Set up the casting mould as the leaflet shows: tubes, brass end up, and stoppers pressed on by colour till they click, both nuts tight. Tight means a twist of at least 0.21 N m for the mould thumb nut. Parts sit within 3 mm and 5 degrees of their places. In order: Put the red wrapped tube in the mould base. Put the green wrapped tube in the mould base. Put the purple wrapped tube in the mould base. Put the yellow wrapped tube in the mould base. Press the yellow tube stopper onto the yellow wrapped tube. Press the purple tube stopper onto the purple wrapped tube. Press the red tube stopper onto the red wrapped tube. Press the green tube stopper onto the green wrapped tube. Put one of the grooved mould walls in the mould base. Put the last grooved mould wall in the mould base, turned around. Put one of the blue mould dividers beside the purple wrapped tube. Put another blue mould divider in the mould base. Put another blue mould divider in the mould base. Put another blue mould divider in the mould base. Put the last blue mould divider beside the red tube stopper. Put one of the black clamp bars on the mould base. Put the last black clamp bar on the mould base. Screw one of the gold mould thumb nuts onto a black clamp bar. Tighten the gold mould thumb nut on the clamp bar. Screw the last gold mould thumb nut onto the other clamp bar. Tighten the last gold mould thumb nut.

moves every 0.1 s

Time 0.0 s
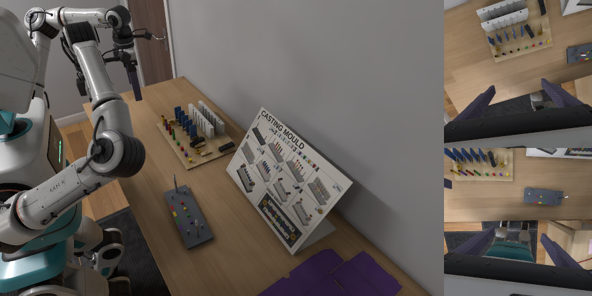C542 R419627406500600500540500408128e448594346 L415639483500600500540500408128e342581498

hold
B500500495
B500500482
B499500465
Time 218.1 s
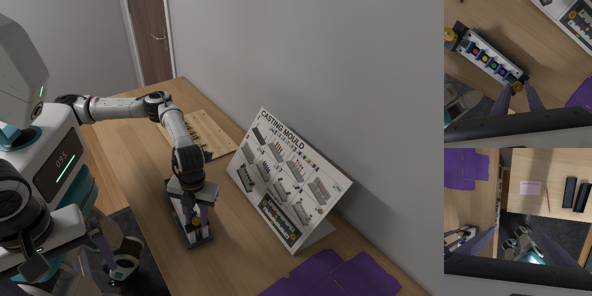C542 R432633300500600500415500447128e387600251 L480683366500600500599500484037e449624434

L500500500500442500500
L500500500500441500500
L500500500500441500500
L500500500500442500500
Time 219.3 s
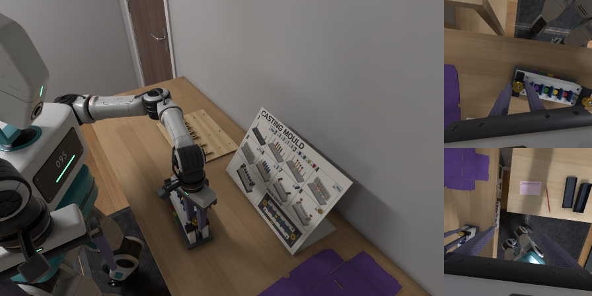C542 R432633300500600500415500447128e387600251 L480683366500600500418500557037e449621434

L500500500500442500500
L500500500500446500487
L500500500500466500500
hold
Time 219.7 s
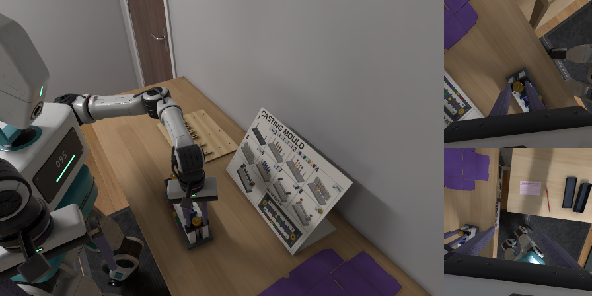C542 R432633300500600500415500447128e387600251 L480683366500600500401500487037e449620434

hold
L500500500500500500500
hold
L500500500500500500495
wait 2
L500500500500525500500
L500500500500550500500
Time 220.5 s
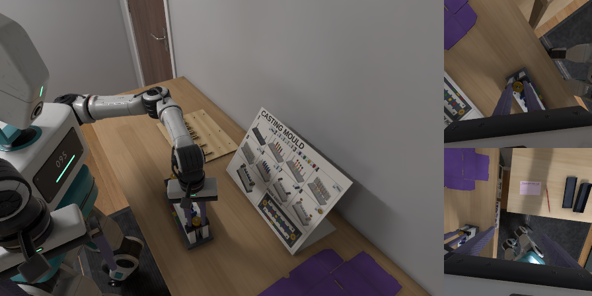C542 R432633300500600500415500447128e387600251 L480683366500600500400500501028e449621434

L500500500500558500500
L500500500500558500500
L500500500500558500500
L500500500500558500500
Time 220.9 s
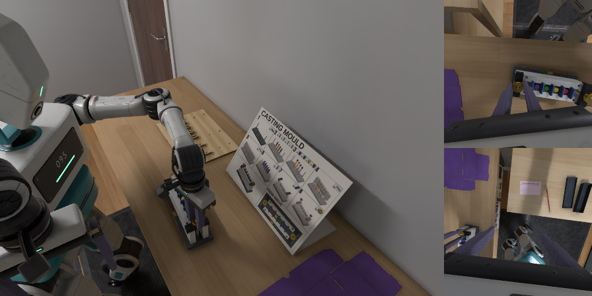C542 R432633300500600500415500447128e387600251 L480683366500600500438500579028e449622434

L500500500500559500500
L500500500500559500500
L500500500500558500500
L500500500500558500500
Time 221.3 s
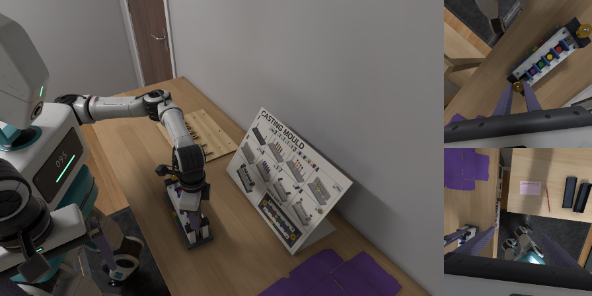C542 R432633300500600500415500447128e387600251 L480683366500600500523500597028e449623434

L500500500500559500500
L500500500500559500500
L500500500500558500500
L500500500500558500500
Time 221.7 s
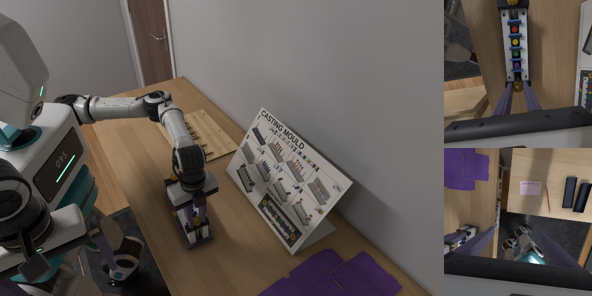C542 R432633300500600500415500447128e387600251 L480683366500600500590500543028e449624434

L500500500500559500500
L500500500500559500500
L500500500500558500500
L500500500500558500500
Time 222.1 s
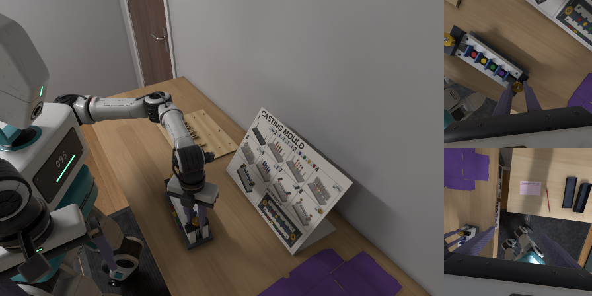C542 R432633300500600500415500447128e387600251 L480684366500600500590500457028e449624434

L500500500500559500500
L500500500500559500500
L500500500500559500500
L500500500500558500500
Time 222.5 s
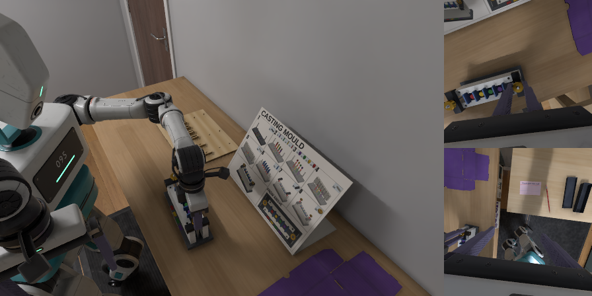C542 R432633300500600500415500447128e387600251 L480684366500600500522500402028e449625434

L500500500500558500500
L500500500500559500500
L500500500500559500500
L500500500500554500515
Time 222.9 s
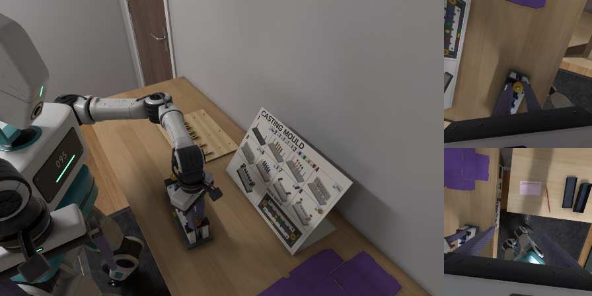C542 R432633300500600500415500447128e387600251 L480684366500600500437500422028e449625434

L500500500500533500509
L500500500500512500500
hold
hold
